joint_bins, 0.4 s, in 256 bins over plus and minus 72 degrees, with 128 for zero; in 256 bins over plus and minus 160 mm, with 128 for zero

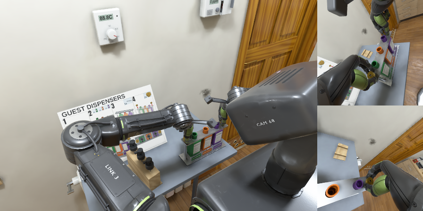R joints 98 62 -93 135 60 -102 106, 407 -272 1040, 0 0 -100, 79 -61 0, 17, tips 16 31 124, 23 61 123, 6 63 126, -10 43 55, -22 42 51. L joints 102 20 -97 116 67 -62 61, 401 -70 1041, 0 0 -100, -72 69 0, 14, tips 20 -32 124, 24 -61 125, 5 -62 125, -10 -43 56, -22 -42 51. Torso joints 453. Base. Camera -63 295 1625, 73 -37 -58, -48 -87 -4

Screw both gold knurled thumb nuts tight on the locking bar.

126 143 130 132 125 154 90 84 127 112 131 128 136 129 128 142 131 128 127 129 128 127 129 130 121 128 129 122 111 158 80 129 143 131 128 117 130 128 117 130 128 130 130 128 129 129 128 128 128 128
